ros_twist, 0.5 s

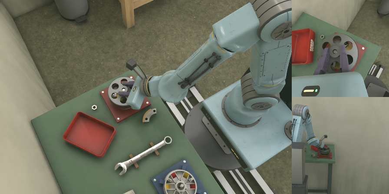R 453 -244 906, 52 -64 -57, -77 -63 0, 27. Camera 590 115 1692, -20 -34 -92, -86 51 1

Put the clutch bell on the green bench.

twist: {linear: {x: 0.070, y: 0.048, z: 0.102}, angular: {x: 0.00, y: 0.00, z: 0.17}}
gripper: {position: 0.000}
